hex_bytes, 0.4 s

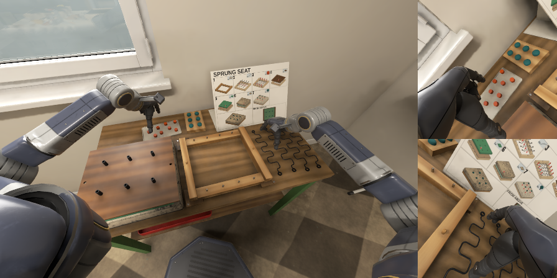R 274 525 451, 0 100 0, -26 0 96, 96, tips 15 -12 123, 23 105 124, 6 106 125, -10 40 66, -22 39 60. L -227 439 472, 0 100 0, -6 0 -100, 71, tips 15 12 123, 15 -105 124, 6 -44 75, -10 -40 66, -21 -39 60. Base. Head 11 50. Camera 611, 0 77 64, 100 0 0

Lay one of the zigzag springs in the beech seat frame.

80C8109518008008003608018778098007868067FF77C8008008008008008008008027FF8098008008008EE80374180B8018F380A800800800800800800800800800800800800800800
